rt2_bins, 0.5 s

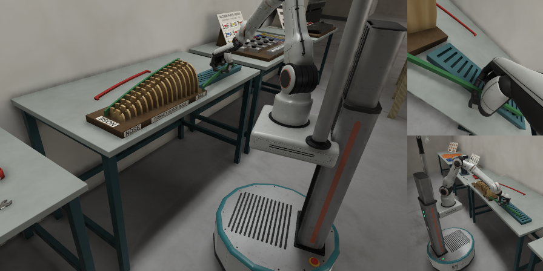R 504 -432 855, -1 -1 -100, 99 -15 -1, 0, tips 24 52 154, 27 78 156, 9 63 90, -14 58 81, -31 59 73. Base. Camera 56 1118 1381, 28 -81 -51, -93 -35 6

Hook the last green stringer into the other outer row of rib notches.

0 129 128 132 128 128 128 255 128 128 128 128 128 128 128 129 127 128 130 127 128 128 128 128 128 128
